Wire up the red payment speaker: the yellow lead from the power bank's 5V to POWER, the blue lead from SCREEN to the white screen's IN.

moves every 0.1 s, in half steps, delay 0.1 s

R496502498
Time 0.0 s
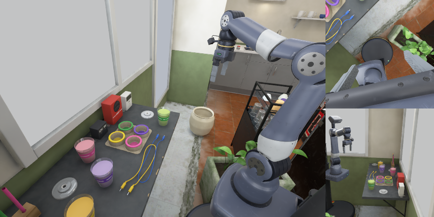C533 R569569424500600500562500578110e600527349

B504503500
B513509499
R493502501 B525517499
B536525499
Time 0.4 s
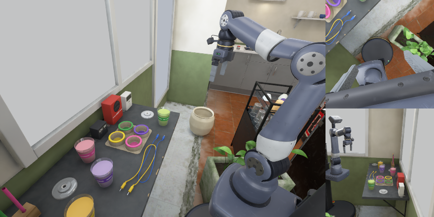C533 R567569424500600500562501578110e598527349

B543531500
B546534500
B546534500
B544532500
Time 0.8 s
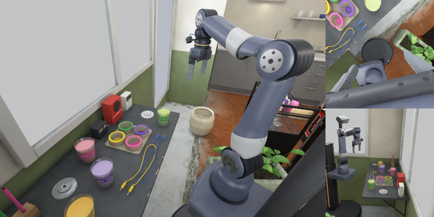C533 R539570426501600500562500578110e576527351

B541531502
B534525502
B525517500
B513508499
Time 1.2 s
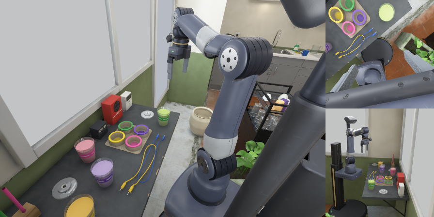C533 R520570426500600500562500578110e553527354

hold
hold
hold
hold
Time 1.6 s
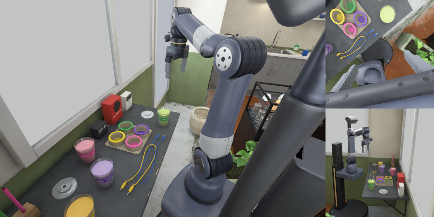C533 R519569426500600500562500578110e549527354

hold
hold
R498506501500500500460
R492518491501496502460
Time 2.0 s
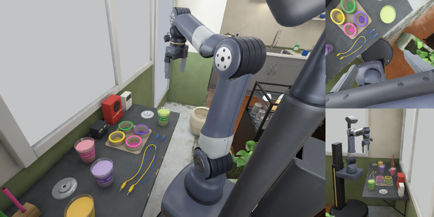C533 R518570427500600500562500578109e549527355

R483532477503490503460
R471554456504480507460
R459572440505468509460
R455582431505460512460
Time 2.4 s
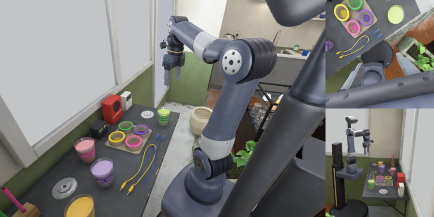C533 R514578419496600502553500585072e552527349

R452584428505458512462
R452586425505456512500
R451588424502452512500
R452586425499452511500
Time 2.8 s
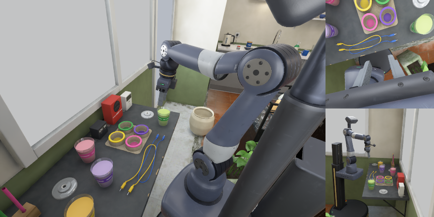C533 R503597402487599504522499597036e559528338

R452586425499452511500
R452588425498450513500
R452588425498450513500
R451590424498450513500
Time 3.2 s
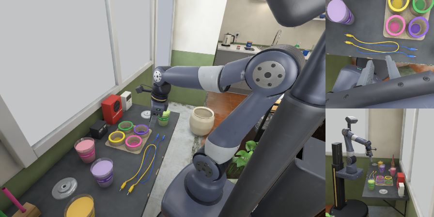C533 R492616385479598497485500599030e563528339

R451590424495450512500
R451588426493452511500
R449590425493452511500
R452590425491452511500
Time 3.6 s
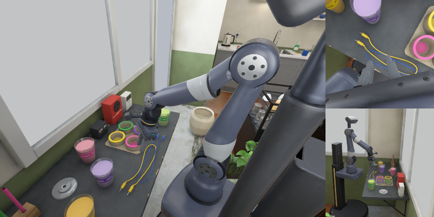C533 R482635368474596485450500587030e555527347

R452592425491454511500
R458582438492462509500
R468568456491472508500
R477552473492482506500
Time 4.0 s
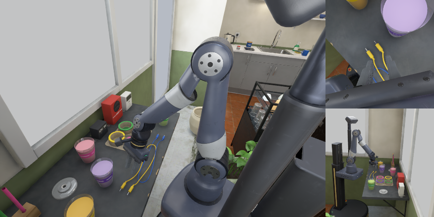C533 R473653353475593472426500567030e534529356

R484534485497490503500
R492518494
hold
hold
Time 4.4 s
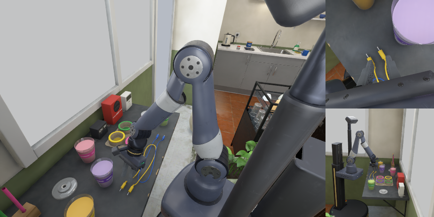C533 R470659349475592468422500562030e523532358

hold
hold
R498504504
R498506507
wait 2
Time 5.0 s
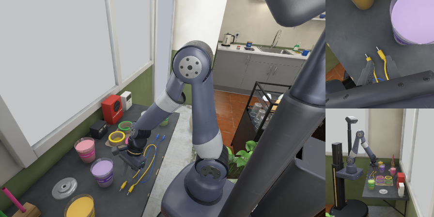C533 R470659350475591468422500562030e522533358

hold
R494516500
R489528496498498501500
R486538493
R488540492
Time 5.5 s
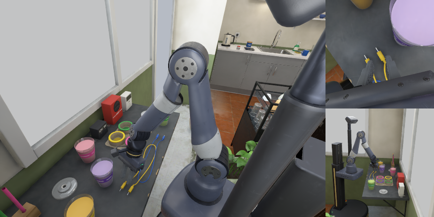C533 R468662349475591468421500562030e519534359

R492534494
R495524497
R496514498
hold
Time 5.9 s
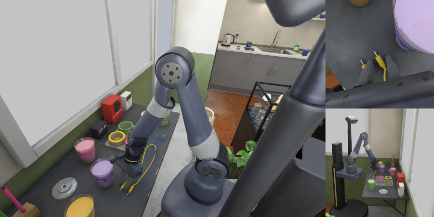C533 R466669347475591468421500562030e511538360

R500504503
R498504504500500500470
hold
hold
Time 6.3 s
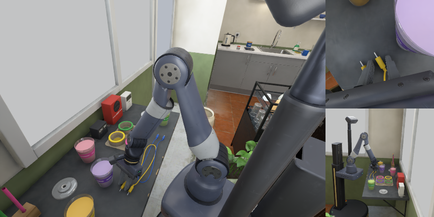C533 R466669347475591468421500562024e510538360

hold
hold
hold
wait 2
R500484506
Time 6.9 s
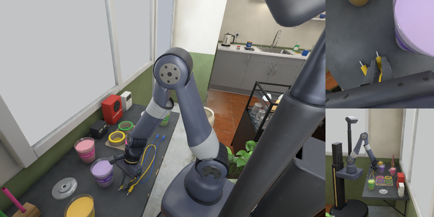C533 R466669347475591468421500562011e510538360

R500462513499504498500
R496442538499516498500
R490432566499526496500
R480440593498538494500
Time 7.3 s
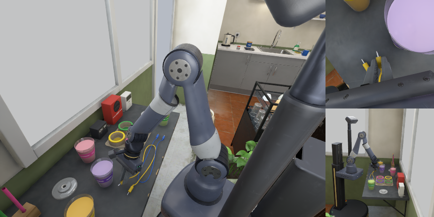C533 R466661350473591469425501566011e518534359

R468458611496546493500
R459476619496548493500
R454488618499550493500
R447498616498552494500
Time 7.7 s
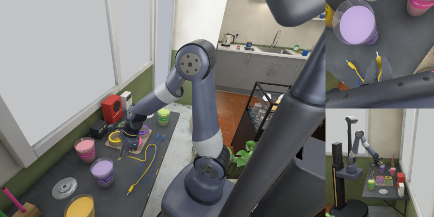C533 R460650373469592476450506586011e524533364

R442506615496552495500
R441514613496552495500
R438518613496552495500
R436524610497548497500
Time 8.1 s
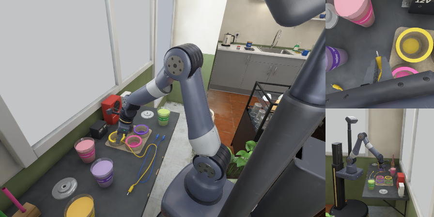C533 R449651397466593486487510599011e517538374

R435530603496544498500
R439532583496538498500
R448532560496528498500
R460526537497518500500
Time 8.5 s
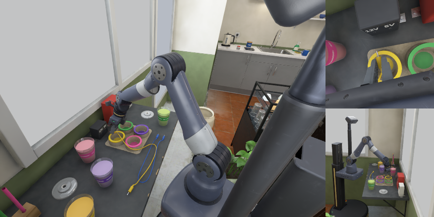C533 R436656419465594494520513597011e506548385

R474520522500510500500
R486512512
hold
hold
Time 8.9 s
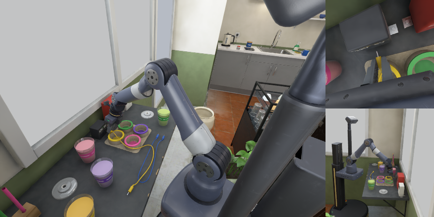C533 R430659424465594497529514595011e501553388

hold
hold
R499504514
R499506524
R497506524497502500500
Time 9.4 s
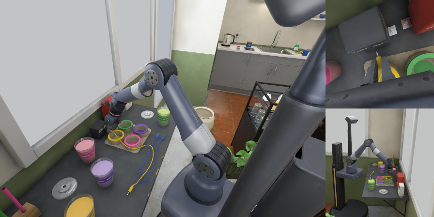C533 R430660426465594497529514595011e501554389

R491504518
R486502512500500500500
R484502509
R488504505501500502500
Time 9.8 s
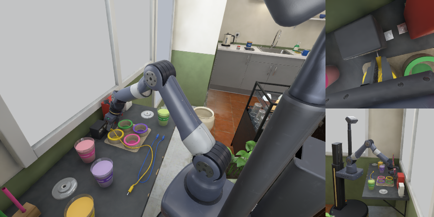C533 R428660429465594496529514595011e500556391

R490504506501500504500
R491502505501500504500
R492502506502500506500
R491502505502500509500
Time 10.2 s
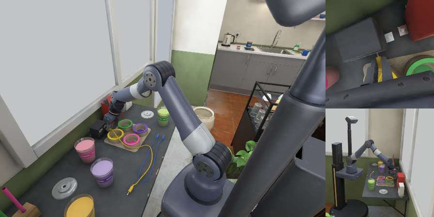C533 R427660429464593497529514595011e500557391

hold
R491502505502500506500
R491504505502500509500
R490504506
